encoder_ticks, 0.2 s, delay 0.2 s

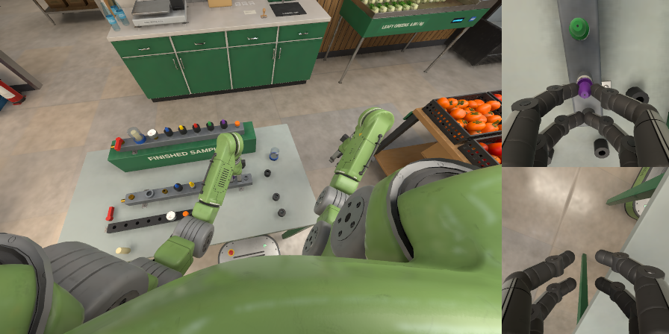R joints 41 -4 50 68 117 152 -39, 404 -478 971, 0 0 -100, -42 91 0, 22, tips 18 -19 146, 18 19 147, -18 19 146, -18 -19 146. L joints -29 -4 37 76 127 139 -31, 440 -3 912, 0 0 -100, 99 -11 0, 10, tips 18 12 146, 18 -14 146, -18 -7 143, -18 5 144. Torso joints 805. Base. Head -10 62. Camera 96 -14 1632, 46 -8 -88, -18 -98 0
2514,1999,2618,2825,3378,3773,1601,22,18,-19,146,18,19,147,-18,19,146,-18,-19,146,1718,2000,2470,2909,3491,3632,1696,10,18,12,146,18,-14,146,-18,-7,143,-18,5,144,805,0,0,2048,1931,2752

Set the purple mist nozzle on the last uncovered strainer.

2514,1999,2618,2825,3378,3773,1601,22,18,-19,146,18,19,147,-18,20,147,-18,-19,147,1718,2000,2468,2910,3493,3628,1699,20,18,18,146,18,-20,146,-18,-14,145,-18,14,145,805,0,0,2048,1930,2751
